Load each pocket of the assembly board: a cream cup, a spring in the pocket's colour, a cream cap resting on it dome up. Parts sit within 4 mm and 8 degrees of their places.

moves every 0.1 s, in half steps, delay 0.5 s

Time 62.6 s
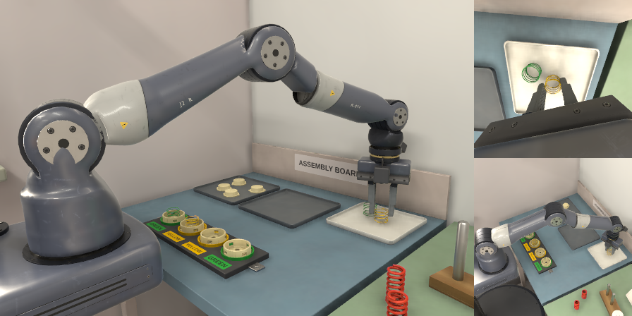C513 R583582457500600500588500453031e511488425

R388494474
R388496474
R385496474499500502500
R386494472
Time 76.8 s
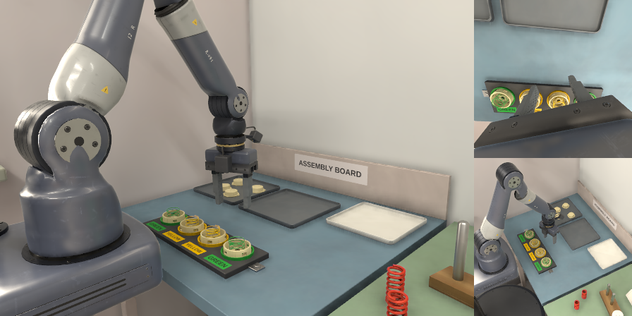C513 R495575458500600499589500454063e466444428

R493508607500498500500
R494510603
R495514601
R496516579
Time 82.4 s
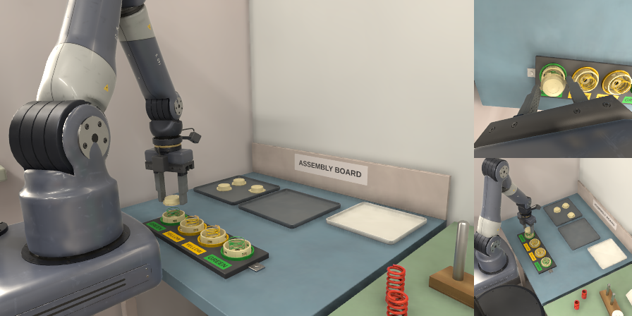C513 R458576465500600500590500456053e446440432

hold
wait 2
R502500501
hold
R501500498
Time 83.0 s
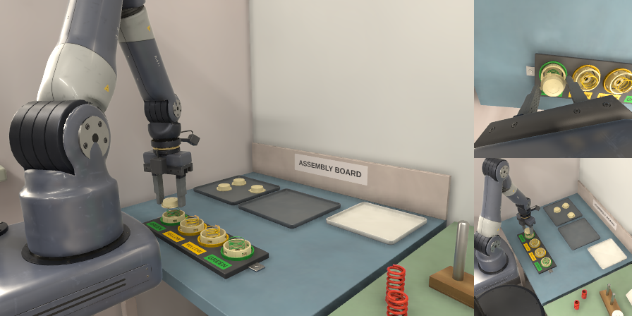C513 R457577465500600500590500456053e447441432

hold
R501502498
R503508500
R504516501
R503522500
R500522500
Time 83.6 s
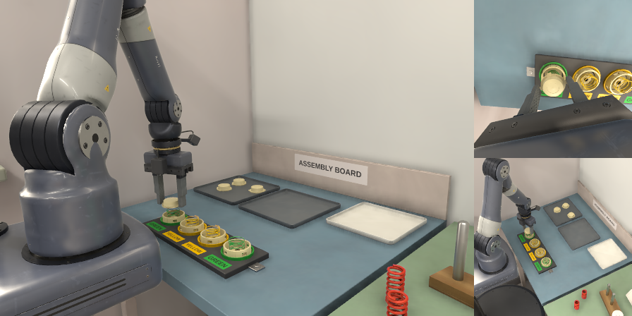C513 R458577465500600500590500456053e447441432

R500516500
R501508498
hold
hold
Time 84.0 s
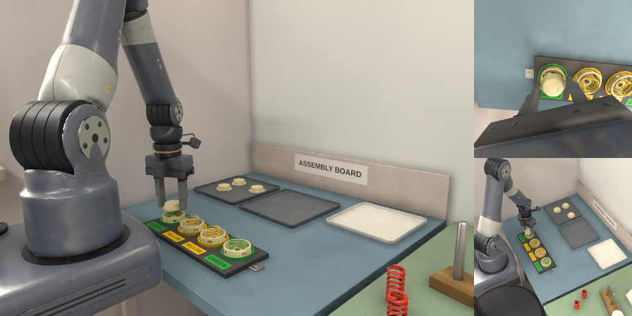C513 R458580465500600500590500456053e448443436

hold
R498498499500500500510
hold
hold
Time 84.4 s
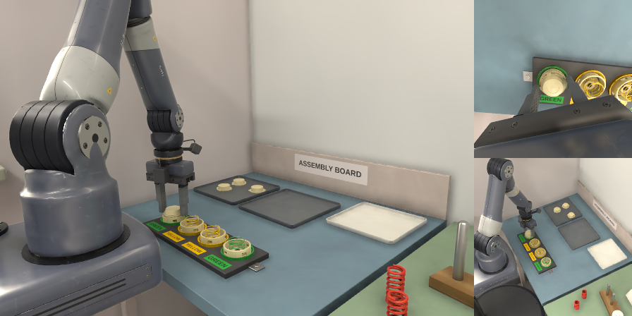C513 R458583465500600500590500456053e449444438

R501500498
R502490501
R503470505
R514462527
R528472561500502500500
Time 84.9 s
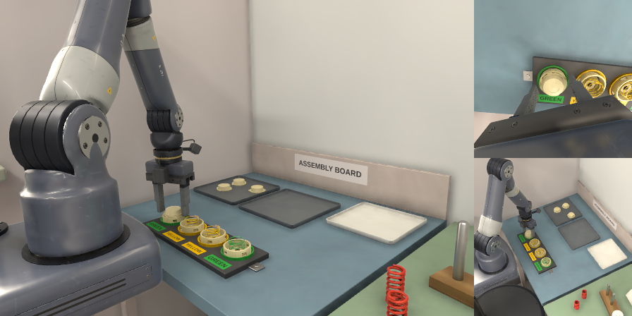C513 R458583465500600500590500456063e449444438

R537488584500504500500
R543496596500504500500
R545502598500504500500
R545504598502504501500
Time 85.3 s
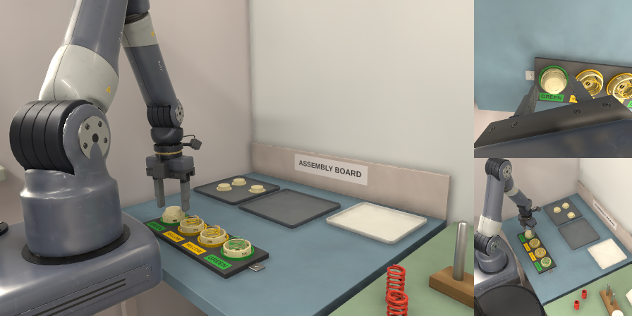C513 R459578468500600500590500456063e448442434

R543506596502504501500
R543506596501504498500
R543506596501506498500
R543504596
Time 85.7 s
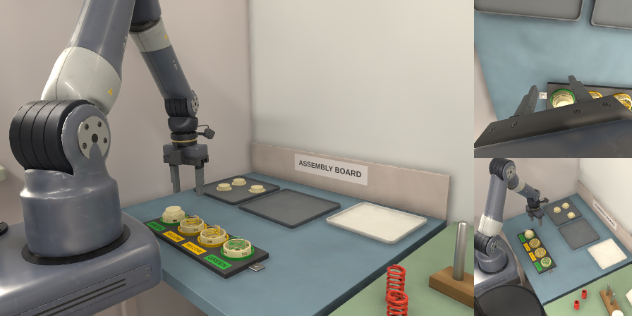C513 R468577488500600499589500454063e452448443

R541508592502504501500
R539512588503504500500
R532514569501504498500
R520514542501504498500
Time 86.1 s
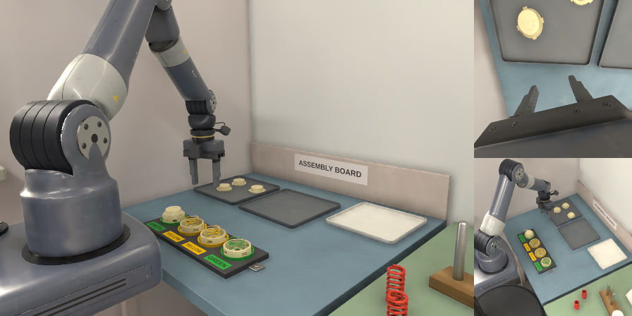C513 R478578509500600499587500451063e457459454

R509510518
R503504505
hold
hold
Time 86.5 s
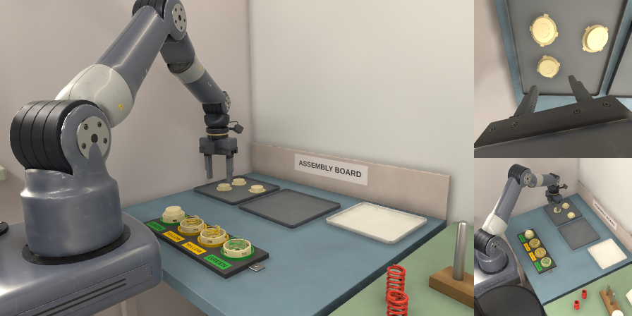C513 R486581528500600499585500448063e461473463

hold
hold
hold
R498498496
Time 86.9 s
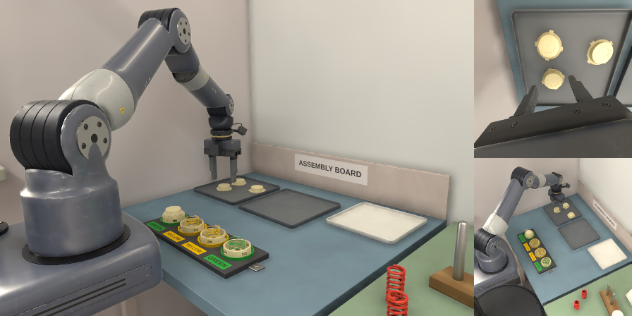C513 R487583531500600500585500447063e462476465

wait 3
R500508497
R501518496
R501524496
R501524498
R500518500
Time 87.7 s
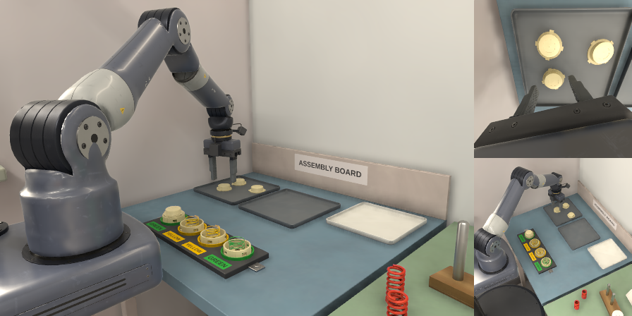C513 R487583531500600500585500447063e461476465

R500510497
R500504497
hold
hold
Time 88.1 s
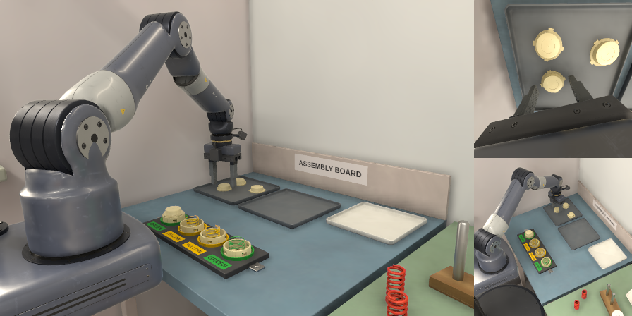C513 R487588531500600500585500447063e462479466

R500498497500500500488
hold
hold
hold
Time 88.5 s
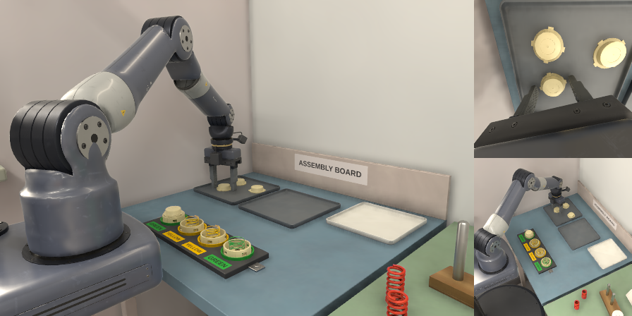C513 R487590531500600500585500447063e462480467

hold
R500498497500500500497
hold
hold
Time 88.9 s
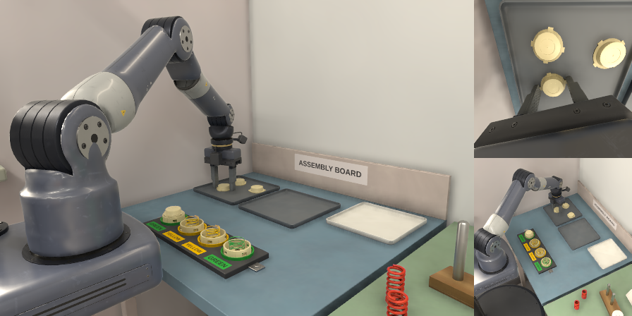C513 R487590531500600500585500447053e462480467

R499476494
R497456487
R491450457
R486460422
R484470402
R482482395
R480488391
R480488391
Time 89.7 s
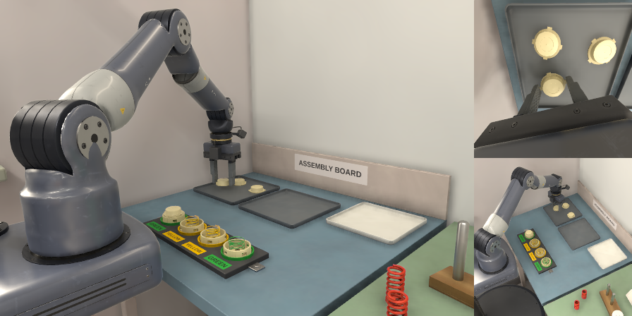C513 R486583527500600500585500447053e461473463

R480488391
R480490391
R480490394
R480490394
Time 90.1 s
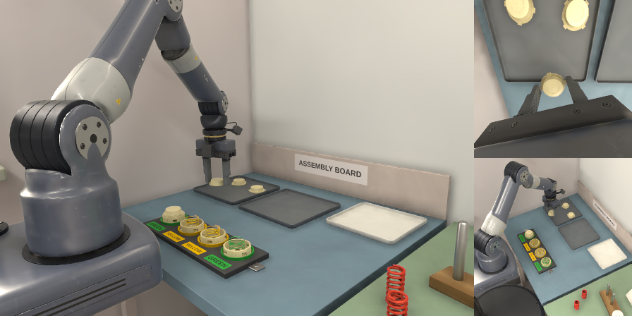C513 R482578505500600500585500447053e459458451

R480490391
R480492394
R482498398
R484502408
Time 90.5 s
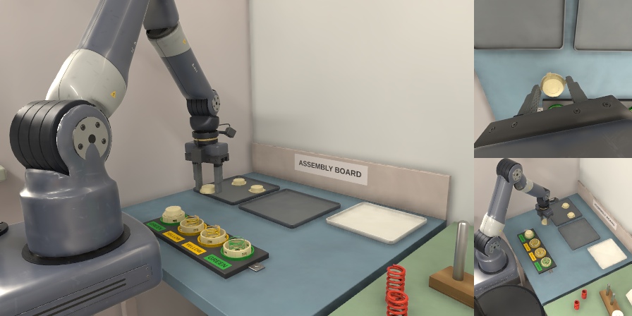C513 R478576482500600500585500447053e457447439

R489506437
R492508465
R497508485
R499506494
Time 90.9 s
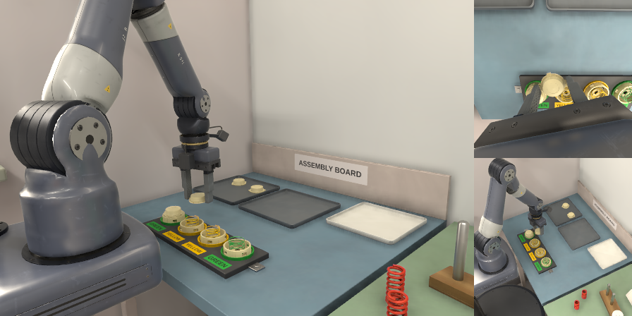C513 R473575459500600500585500447053e454440427

hold
hold
hold
hold
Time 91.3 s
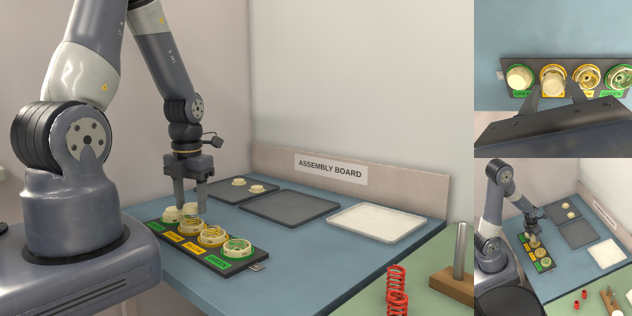C513 R471576450500600500585500447053e455439424

hold
R501500498
hold
R500500500
R500500500
hold
R501500498
R500508497
R500516497
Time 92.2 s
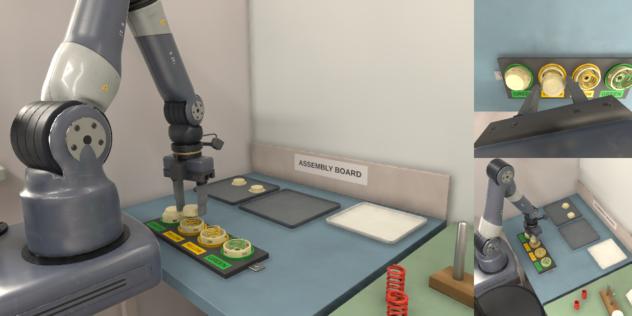C513 R472577450500600500585500447053e455439425

R500520497
R500520497
R500518497
R500512500
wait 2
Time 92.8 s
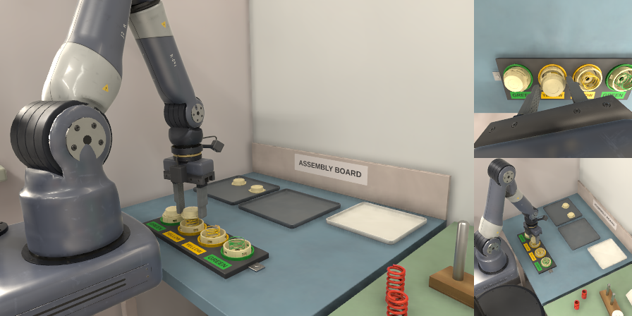C513 R472579450500600500585500447053e457441428

hold
R500500497500500500510
hold
hold
